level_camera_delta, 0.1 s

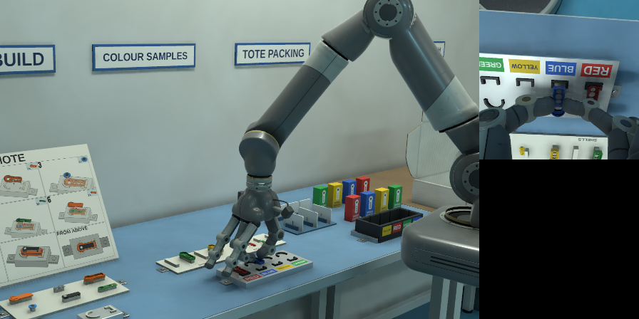R 56 569 1504, -1 100 1, -74 0 -67, 9, tips 0 -18 158, 30 116 163, 0 15 160, -30 116 164. Camera 605, 1 21 98, 100 -3 0

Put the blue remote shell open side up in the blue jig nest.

R500503500500500500496t500502499i500501500m500499499r500500500
